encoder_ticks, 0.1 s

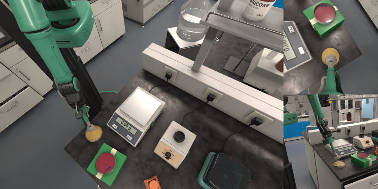R joints 79 19 72 73 0 -4 162, 139 -409 52, 6 -33 -94, -88 -47 10, 40. Torso joints 905. Camera 413 -638 742, -1 53 -85, 100 -2 -2
2948,2268,2871,2878,2044,2002,3893,40,905

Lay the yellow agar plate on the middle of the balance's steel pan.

2947,2342,2851,2827,2087,2013,3849,40,905
